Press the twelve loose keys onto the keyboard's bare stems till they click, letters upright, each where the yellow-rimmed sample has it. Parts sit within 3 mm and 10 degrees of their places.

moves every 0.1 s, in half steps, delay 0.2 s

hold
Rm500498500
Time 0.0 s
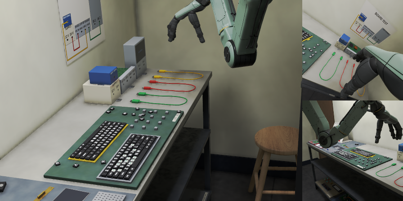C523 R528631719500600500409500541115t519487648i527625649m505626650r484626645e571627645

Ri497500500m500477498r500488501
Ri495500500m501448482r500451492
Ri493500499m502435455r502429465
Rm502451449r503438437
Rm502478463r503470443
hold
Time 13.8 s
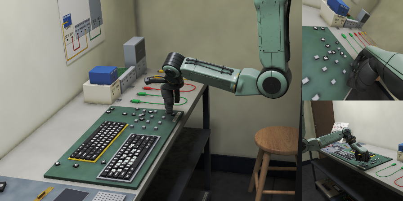C523 R506688662499600499500501600010t522535629i523577631m508552589r486548580e590637598

hold
hold
R500500500
hold
R500502500
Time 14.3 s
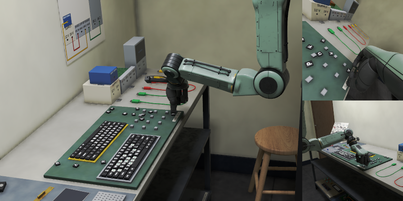C523 R511689666500600500517500598010t522535629i523577631m508552589r486548580e588637598

R495512504
R490522507t500501500i500498500
R492522506t500501499i500498499
R496516502t501504498i501496498m500500498r500500498
R500508500t500502500i500497500m500500501r500500501
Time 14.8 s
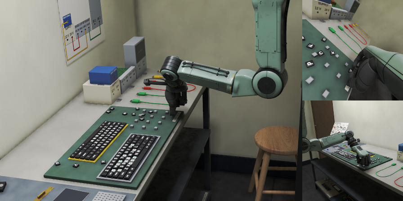C523 R510692667500600500517500599009t522536629i523576631m508552589r486548580e587637599

Rt500504500i500496500r500500501
Rt500502501i500496501r500500501
Rt500503500i500495500
Rt500502500i500495500
Rt500499500i500499500
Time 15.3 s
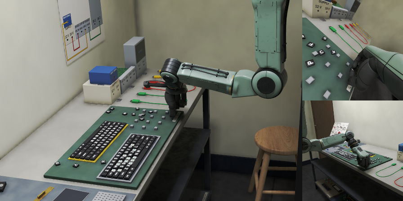C523 R510694667500600500517500599002t522540629i524571631m508552590r486548580e586637599

Rt500501499i500498498m500501499r500500499
Rt501504498i501496497m500500497r500500497
Rt501506497i501495497m500499496r500500496
Rm500500496
R500496500i501494497m500500496r500500497
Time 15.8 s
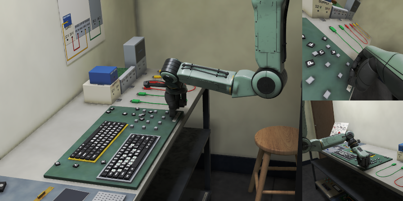C523 R510694667500600500517500599002t522539629i524569630m508552588r486548578e586637599

R500490500m500500496r500500497
R500482500m500500496r500500497
R499476498m500500496r500501497
R489478494500490500500m500500496r500501497
R474484485500476500500
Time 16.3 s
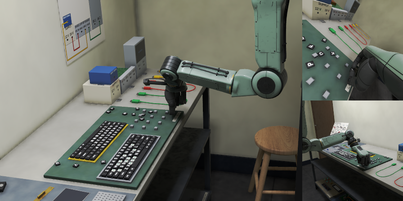C523 R510691667500600500517500599002t522540629i524569630m508552582r486548573e587637599

R456486469500458500500m500501497r500501497
R439486455500442500500
R433488446500434500500
R433490442499432503500m500501498r500501498
R438490438499432503500
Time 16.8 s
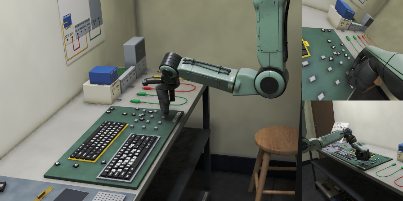C523 R499687659501600500481500598003t522540629i524569630m508553577r486550569e588637599

R441492434498432501500
R441494430498432501500
R444494426499432503500
R447496423499432503500
R450498419498432501500
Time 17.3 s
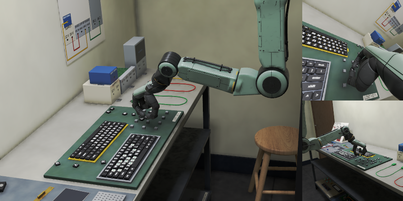C523 R482684641501600501425500567003t522540629i524569630m508554575r486551567e589637599

R454500415496432502500
R457502412496432502500
R461504410496432502500
R465502409498432501500
R471504404498432501500
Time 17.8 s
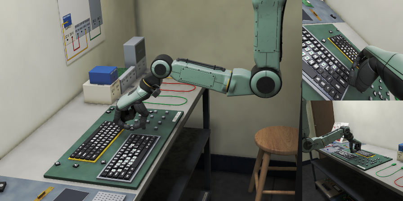C523 R469684618500600501400500508003t522540629i524569630m508554575r486551567e584637601

R474506400496430500500
R480506400496430500500
R484508398497432499500
R489508396497432499500
R494508396497434499500
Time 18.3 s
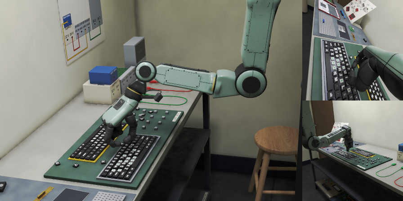C523 R462686591500600501416501446003t522540629i524569630m508554575r486551567e572637603

R500508404497440499500
R502508419497448499500
R503508446497464499500
R503508472497482499500
R502506490
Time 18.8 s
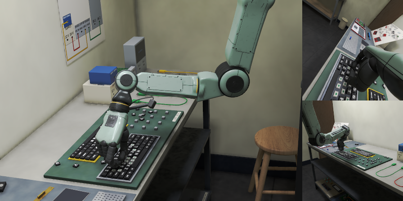C523 R461688566500600501457501410003t522540629i524569630m508554575r486551567e556635601

hold
R502500499498500501500
hold
R500502500
R500508500
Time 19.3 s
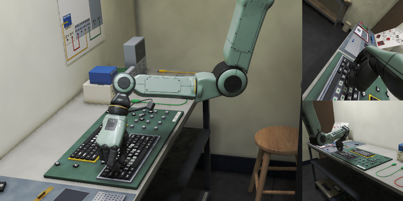C523 R462689564500600500462500408003t522540629i524569630m508554575r486551567e554634600

R500514500
R500514500
R500508500t500505498i501496498r500501500
Rt500502499i500498499r500501500
R500498500t500499500i500501500r500499500
